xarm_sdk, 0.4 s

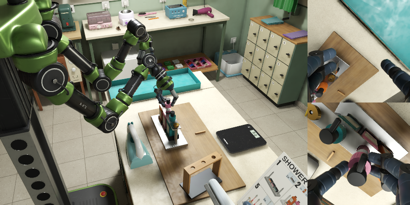R 584 -23 210, 12 -11 -99, -69 70 -16, 27, tips 0 -22 145, 12 22 146, -12 22 147. L 556 278 303, 0 0 -100, 79 62 0, 69, tips 0 44 146, 12 -43 147, -12 -43 147. Base. Camera 236 -1040 1006, 21 78 -59, 96 -28 -3
right.set_servo_cartesian([584.2, -23.4, 210.1, -170.7, 0.2, -135.4])
right.set_gripper_position(183)
right.move_thumb(0.0, -22.4, 145.3)
right.move_index(11.5, 22.0, 146.4)
right.move_middle(-11.5, 21.6, 146.6)
left.set_servo_cartesian([555.7, 278.3, 303.0, 179.9, 0.2, 128.3])
left.set_gripper_position(468)
left.move_thumb(0.0, 43.8, 145.8)
left.move_index(11.5, -42.9, 146.8)
left.move_middle(-11.5, -42.7, 146.7)
base.move(0.0, 0.0, 0.0)

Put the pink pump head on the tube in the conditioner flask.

right.set_servo_cartesian([583.0, -24.6, 204.5, -171.8, 0.6, -134.5])
right.set_gripper_position(83)
right.move_thumb(0.0, -17.3, 143.8)
right.move_index(11.5, 19.2, 145.6)
right.move_middle(-11.5, 17.6, 145.7)
left.set_servo_cartesian([555.5, 278.2, 303.1, 179.9, 0.2, 128.3])
left.set_gripper_position(472)
left.move_thumb(0.0, 44.0, 145.8)
left.move_index(11.5, -43.2, 146.8)
left.move_middle(-11.5, -42.5, 146.3)
base.move(0.0, -0.1, 0.0)
